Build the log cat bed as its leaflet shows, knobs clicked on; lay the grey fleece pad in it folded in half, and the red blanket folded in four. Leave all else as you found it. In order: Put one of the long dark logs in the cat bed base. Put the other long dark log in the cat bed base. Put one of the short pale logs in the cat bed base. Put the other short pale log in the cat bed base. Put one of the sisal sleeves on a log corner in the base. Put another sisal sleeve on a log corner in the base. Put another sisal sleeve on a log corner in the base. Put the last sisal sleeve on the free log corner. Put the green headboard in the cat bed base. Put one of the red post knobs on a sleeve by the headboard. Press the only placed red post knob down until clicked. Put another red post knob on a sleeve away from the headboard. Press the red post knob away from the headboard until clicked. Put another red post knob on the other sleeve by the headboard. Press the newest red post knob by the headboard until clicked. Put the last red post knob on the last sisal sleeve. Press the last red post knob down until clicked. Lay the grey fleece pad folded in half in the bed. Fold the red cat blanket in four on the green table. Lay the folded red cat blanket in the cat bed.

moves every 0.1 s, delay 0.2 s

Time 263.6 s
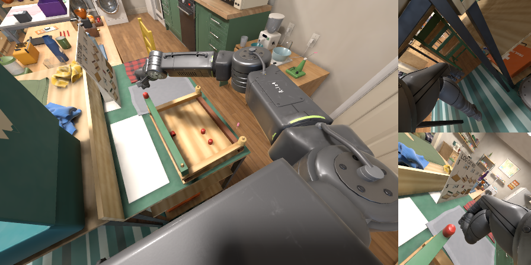C555 R438599385478597513431475567000t518537567i515539604m505536563r491534556l481533551e534552339 L417675218500600500545500411080t513510603i518411604m503410605r489410602l476412586e413574153

R503504496
R502505497
R501506498500500501500
R501505499
hold
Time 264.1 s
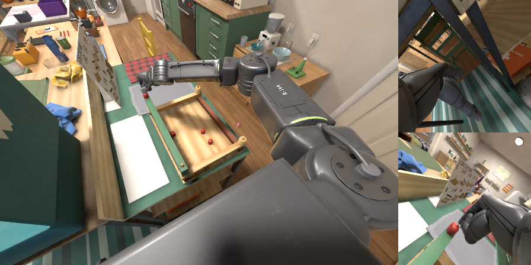C555 R439600383471594517433467566000t518537567i515540604m505536563r491534556l481533551e539555339 L417674218500600500545500411080t513510603i518411604m503410605r489410602l476412586e413574153

hold
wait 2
R501503500
R501505500
R501508499
R501509499
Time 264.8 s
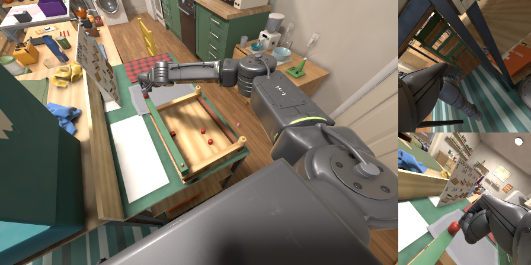C555 R439601383470594516433467566000t518537567i515540604m505536563r491534556l481533551e539556339 L417674218500600500545500411080t513510603i518411604m503410605r489410602l476412586e413574153

R501509499i500499500
R501511499
R501511500
Ri500498499
hold
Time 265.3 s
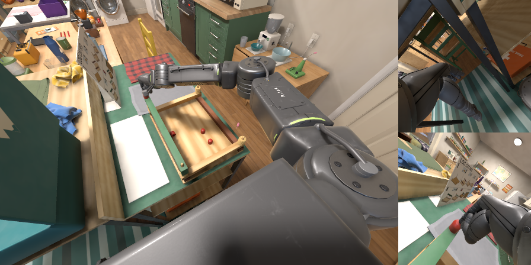C555 R439603384469594517433466566000t518537567i514542605m505536563r491534556l481533551e538557339 L417675219500600500545500411080t513510603i518411604m503410605r489410602l476412586e412574153

Ri500498500
Ri500499500
Ri499500500
R500503501i500498499
R500506501499500498500
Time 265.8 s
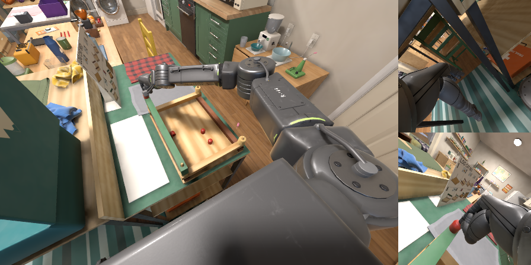C555 R439603384469594517433466566000t518537567i514541605m505536563r491534556l481533551e538558340 L417675219500600500545500411080t513510603i518411604m503410605r489410602l476412586e412574154

R500508501498500497500
R500508500497500494500i500498499
R500506500496500492500
R499504501495500489500i500497499
R498502502494500488500
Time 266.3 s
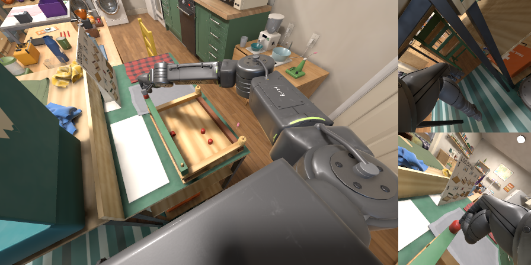C555 R439603384473595515432470567000t518537567i514541605m505536563r491534556l481533551e537556339 L417674219500600500545500411080t513510603i518411604m503410605r489410602l476412586e412574153

R498500502493500486500
R498499501493499487500
R499497500494499488500i500497499
R500496499496499491500
R500496499497500493500i499500500
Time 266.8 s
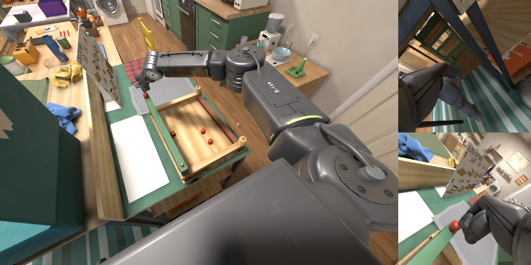C555 R438602384490599506428489569000t518537567i515539604m505536563r491534556l481533551e530551338 L417674218500600500545500411080t513510603i518411604m503410605r489410602l476412586e413574153

Ri500502501
R501499499499500498500i500503501
hold
R501500500
hold
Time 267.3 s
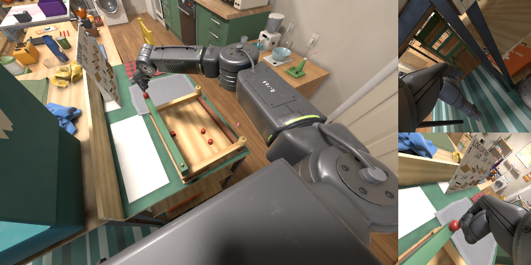C555 R438601383498600502427497569000t518537567i515539604m505536563r491534556l481533551e525549337 L417674218500600500545500411080t513510603i518411604m503410605r489410602l476412586e413573153

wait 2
Rt500501503i499505502m500500501
Rt499497519i499516504m500501513
Rt497480534i501535503m499515532
Rt495460532i502538500m500542539l501500500
Rt496459517i504531497m501549527
